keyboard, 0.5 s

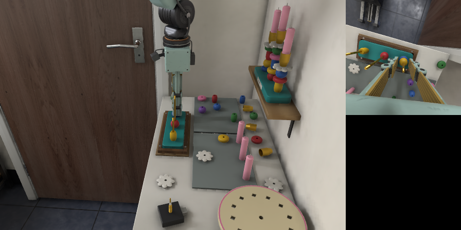R 10 530 880, 0 100 0, -5 0 100, 41. Base. Camera 599, 0 54 84, 100 1 0

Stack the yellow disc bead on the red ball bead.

> d37 r30 s4
